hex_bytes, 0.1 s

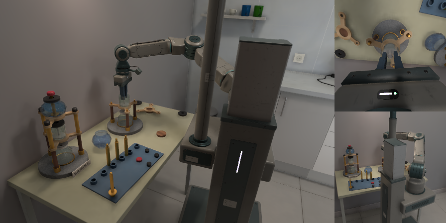R -205 443 1075, 0 100 0, -26 0 -97, 19. Base. Camera 622, 2 44 90, 100 -4 0

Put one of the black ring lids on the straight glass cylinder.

800800800800800800D31800800800
